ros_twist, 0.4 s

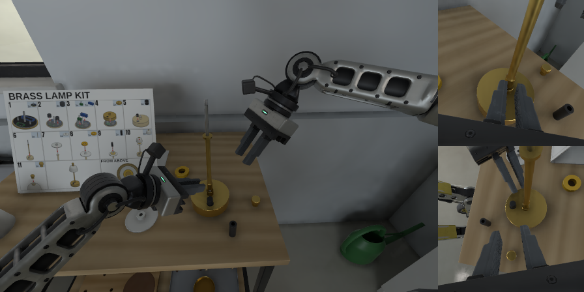R 401 -230 977, 3 54 -84, 100 -3 1, 27. L 432 -118 893, 22 -84 -50, -97 -26 0, 12. Base. Head -24 36. Camera 120 -36 1248, 74 -33 -59, -41 -91 0

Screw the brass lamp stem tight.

right_twist: {linear: {x: 0.000, y: 0.002, z: 0.212}, angular: {x: -0.49, y: -0.08, z: 0.91}}
right_gripper: {position: 0.027}
left_twist: {linear: {x: -0.007, y: 0.020, z: -0.087}, angular: {x: 0.05, y: 0.01, z: 0.00}}
left_gripper: {position: 0.012}
cmd_vel: {linear: {x: 0.000, y: 0.000}, angular: {z: 0.000}}
head: {pan: 0.00, tilt: 0.00}
